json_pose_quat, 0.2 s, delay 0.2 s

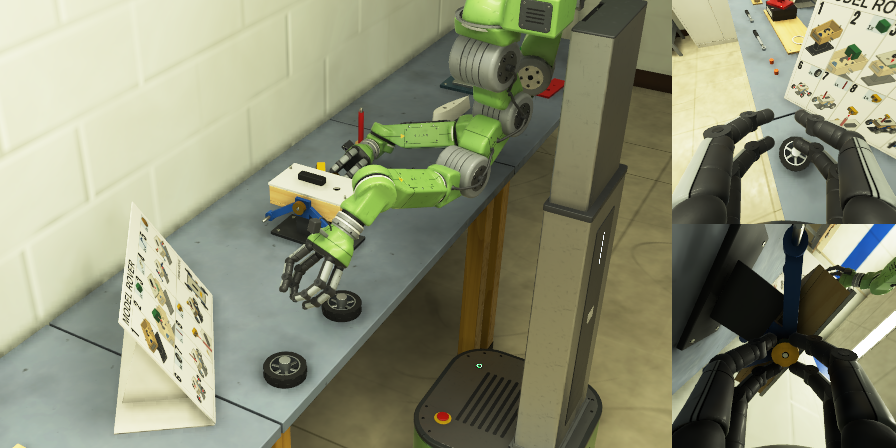R 472 146 127, 0 100 -1, -62 1 79, 13, tips 18 -15 148, 18 13 147, -18 13 146, -18 -11 146. L 221 720 218, 26 72 -64, 94 -34 0, 22, tips 18 19 147, 18 -19 146, -18 -19 147, -18 20 146. Base. Camera -595 1952 1293, 43 -73 -53, -86 -51 0
{"right": {"position": [0.472, 0.146, 0.127], "rotation": [0.230, -0.232, 0.671, 0.665], "gripper": 0.013, "thumb": [0.018, -0.015, 0.148], "index": [0.018, 0.013, 0.147], "middle": [-0.018, 0.013, 0.146], "ring": [-0.018, -0.011, 0.146]}, "left": {"position": [0.221, 0.720, 0.218], "rotation": [0.243, -0.742, -0.518, -0.348], "gripper": 0.022, "thumb": [0.018, 0.019, 0.147], "index": [0.018, -0.019, 0.146], "middle": [-0.018, -0.019, 0.147], "ring": [-0.018, 0.020, 0.146]}, "base": [0.000, 0.000, 0.000]}

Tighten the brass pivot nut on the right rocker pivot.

{"right": {"position": [0.472, 0.147, 0.128], "rotation": [-0.082, 0.081, 0.703, 0.702], "gripper": 0.000, "thumb": [0.019, -0.005, 0.144], "index": [0.018, 0.002, 0.142], "middle": [-0.018, 0.004, 0.143], "ring": [-0.018, -0.002, 0.141]}, "left": {"position": [0.221, 0.721, 0.218], "ring": [-0.018, 0.020, 0.147]}}
